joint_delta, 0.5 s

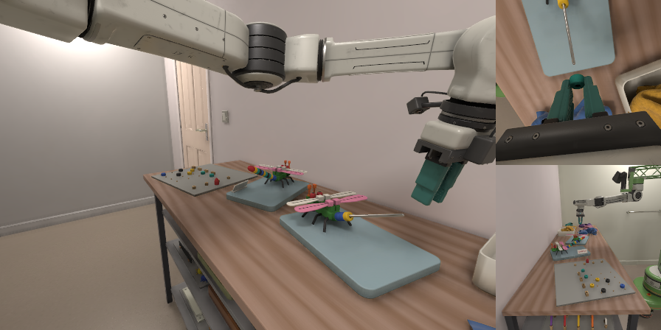R joints -33 82 87 68 -71 -98 52, 912 10 184, -2 24 -97, 100 7 0, 20. Torso joints 517. Base. Camera 518 -255 325, 26 94 -23, 96 -27 -1

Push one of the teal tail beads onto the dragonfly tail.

R593509584441584429451493 B500500500
